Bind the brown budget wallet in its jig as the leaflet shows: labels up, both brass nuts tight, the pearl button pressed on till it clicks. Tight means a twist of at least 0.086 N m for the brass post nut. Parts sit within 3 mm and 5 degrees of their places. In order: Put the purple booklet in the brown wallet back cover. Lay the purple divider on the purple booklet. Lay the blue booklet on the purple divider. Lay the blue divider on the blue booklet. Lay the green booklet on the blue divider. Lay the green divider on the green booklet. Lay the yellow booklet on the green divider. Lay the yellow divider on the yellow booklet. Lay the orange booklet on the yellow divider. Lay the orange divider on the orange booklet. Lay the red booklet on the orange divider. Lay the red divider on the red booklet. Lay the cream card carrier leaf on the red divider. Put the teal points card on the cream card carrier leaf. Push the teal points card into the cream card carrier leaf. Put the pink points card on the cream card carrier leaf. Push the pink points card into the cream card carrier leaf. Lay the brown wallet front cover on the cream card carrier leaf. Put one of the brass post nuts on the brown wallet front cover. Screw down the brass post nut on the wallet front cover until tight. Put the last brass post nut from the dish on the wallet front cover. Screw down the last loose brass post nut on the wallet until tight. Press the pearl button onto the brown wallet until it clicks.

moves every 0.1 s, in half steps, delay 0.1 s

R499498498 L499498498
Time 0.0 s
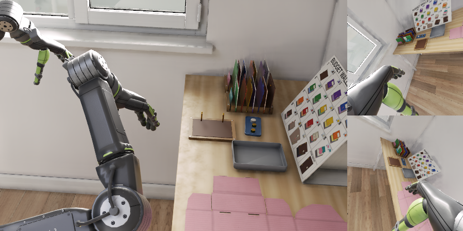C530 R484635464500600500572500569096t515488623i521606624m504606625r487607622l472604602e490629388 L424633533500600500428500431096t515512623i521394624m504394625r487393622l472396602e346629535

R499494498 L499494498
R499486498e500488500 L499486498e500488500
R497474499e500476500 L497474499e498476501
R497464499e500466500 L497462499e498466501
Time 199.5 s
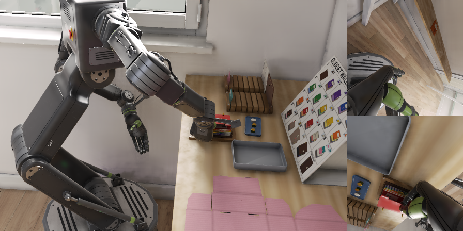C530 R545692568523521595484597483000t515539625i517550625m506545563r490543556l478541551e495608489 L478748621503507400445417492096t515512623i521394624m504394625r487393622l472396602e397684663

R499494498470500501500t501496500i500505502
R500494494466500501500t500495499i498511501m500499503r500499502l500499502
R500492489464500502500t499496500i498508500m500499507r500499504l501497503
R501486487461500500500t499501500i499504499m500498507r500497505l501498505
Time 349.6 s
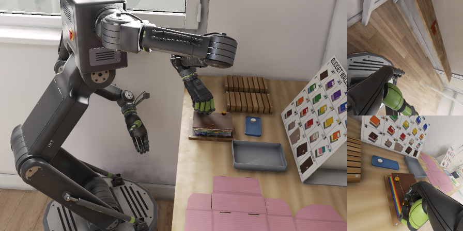C530 R538694590500600500560500420003t518533606i520559607m507543572r490540563l479540557e544615547 L478748622503507400446416492096t515512623i521394624m504394625r487393622l472396602e397685663

R497500503500610500500i504479486m500500497l501501498e504492520
R497500503501612502500t502521487i504479486m500500497r500500497l501501498
R499500503501612502500t501519488i504480487m500500497r500500497l500500498
R499500503501610502500t501517489i503482488m500500497l500500498
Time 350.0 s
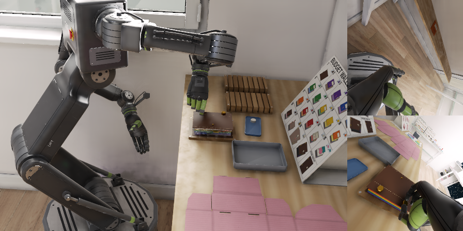C530 R538694590500600500480500402003t519534606i519560608m507543568r490540561l479541555e545615550 L478748622503507400446416492096t515512623i521394624m504394625r487393622l472396602e397685663

R501500504501610502500t501516490i503483489m500500497r500501497l500500498e491508461
R501500504500610500500t501515491i503484490m500500497l500501498
R501500502502612499500t501514492m500501498
R501500502502612499500i503485491r499501499
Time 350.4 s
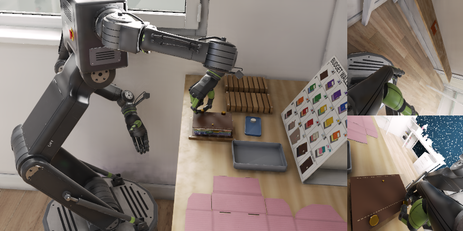C530 R538694591499600499414499448003t519534606i518560608m507543564r490541557l479541552e543617542 L478748622503507400446416492096t515512623i521394624m504394625r487393622l472396602e397684663

R503500501500610500500t500514492m500501499
R503500501500610500500t500513493i503486492m500501499r499502499
R503500501500610500500
R503500501500608500500
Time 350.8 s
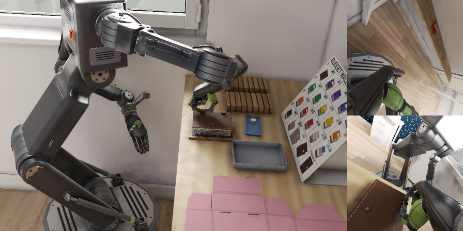C530 R538695591499600500408499539004t519534606i518560608m507545563r490542556l478542551e534618521 L478748621503507400446416492096t515512623i521394624m504394625r487393622l472396602e397684663

R502500499499608498500
R502500499499604498500
R504500499500596500500
R502500499500568500500
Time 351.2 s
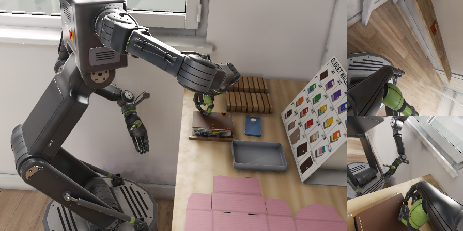C530 R539694591500600499455500589004t518534606i518560608m507545562r490543556l478542551e525617509 L478748621503507400445417492096t515512623i521394624m504394625r487393622l472396602e397684663

R500500500502530499500
hold
hold
R501500502498492501500t500509495i502490494
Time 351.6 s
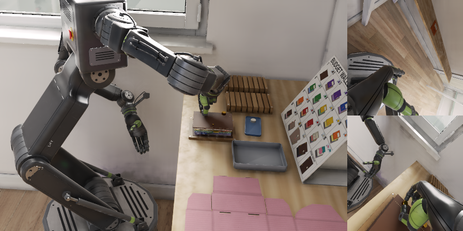C530 R539694590500600501484499599004t518534606i518560608m507545562r490543556l478542551e520615504 L478748621503507400445417492096t515512623i521394624m504394625r487393622l472396602e397684663

R499500503498480501500t500503499i500497499
R499498503499448498500t500499500i500501500
R499498503499418498500t500496501i500504500
R498498505500404500500t500494501i500505500e552510561
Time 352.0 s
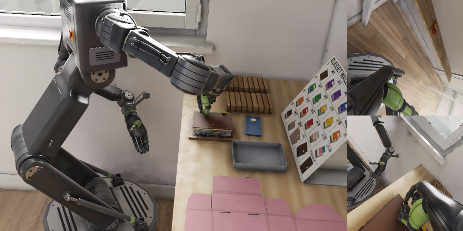C530 R539694590500600500466500594004t518533606i518560608m507545562r490543556l478542551e523616507 L478748621503507400445417492096t515512623i521394624m504394625r487393622l472396602e397684663

R498498505501398502500
R497496503500396500500t499498499m500499504r500499502l500499502
R495498504500398500500t499500499m500499506r500498506l500499503
R496498501499398498500i499501500r500499505
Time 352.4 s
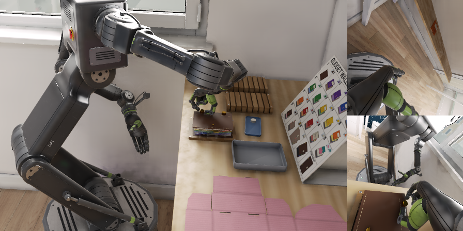C530 R539694591500600501407499537012t518528606i518565608m507544565r490542557l478541552e536619525 L478748622503507400446416492096t515512623i521394624m504394625r487393622l472396602e397684663

R496498501497398499500m500500506r500499503l501498504e538496579
R496498501497396499500m500500506r500500502
R498498501499396498500r500500502l501499503
R497498499499398498500r500500502
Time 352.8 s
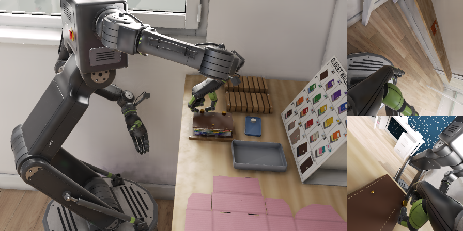C530 R538694591499600501407500462012t517528606i517566608m507544572r490541562l479539557e542619540 L478748622503507400446416492096t515512623i521394624m504394625r487393622l472396602e397685663

R497498497499398498500r500500502l500500502
R497498499499398498500r500500502
R497498499499398498500r500500502l500500502e509484537
R497498499499398498500
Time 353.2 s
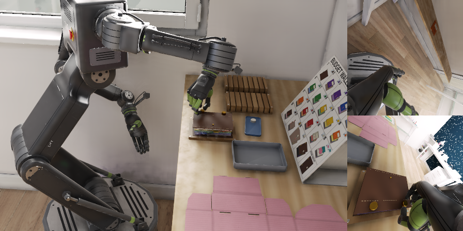C530 R538694591499600501451500413012t517528606i517566608m507544574r490541564l478539559e544618547 L478748622503507400446416492096t515512623i521394624m504394625r487393622l472396602e397685663

R499498498499398498500r500499501
R499500496499400498500
R499498498499400498500
R499500498500400500500e499472487
